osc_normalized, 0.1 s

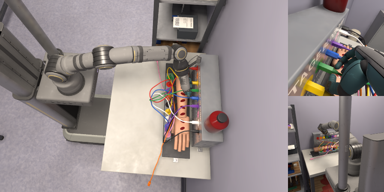R 682 -20 973, 47 3 -88, -8 -99 -7, 7, tips 15 25 90, 15 54 91, 6 37 60. Base. Camera 489 -413 1901, -3 35 -94, 100 8 -1

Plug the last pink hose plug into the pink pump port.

[-0.016, 0.003, 0.033, 0.000, 0.000, 0.000, 0.85, 0.002, 0.009, -0.002, 0.000, 0.000, 0.000, 0.000, 0.000, 0.000, 0.000, 0.000, 0.000]
